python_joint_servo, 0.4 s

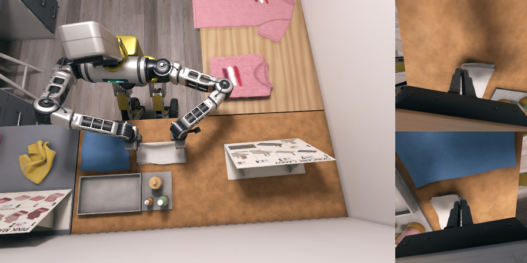R joints 118 -3 -113 92 -64 67 -9, 377 80 62, 7 1 -100, -100 -6 -7, 5. L joints 88 76 -81 123 -89 94 -39, 362 310 60, 6 0 -100, 100 6 6, 6. Torso joints 243. Base. Camera 577 383 1123, -25 1 -97, -2 100 1
right.servo_j([2.065, -0.052, -1.966, 1.608, -1.122, 1.166, -0.151])
right.gripper.move(0.005)
left.servo_j([1.531, 1.328, -1.409, 2.152, -1.557, 1.640, -0.688])
left.gripper.move(0.006)
torso.move(0.243)
base.move(0.000, 0.000, 0.000)

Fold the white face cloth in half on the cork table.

right.servo_j([2.006, -0.066, -1.997, 1.675, -1.141, 1.105, -0.087])
right.gripper.move(0.022)
left.servo_j([1.448, 1.382, -1.452, 2.221, -1.583, 1.581, -0.673])
left.gripper.move(0.022)
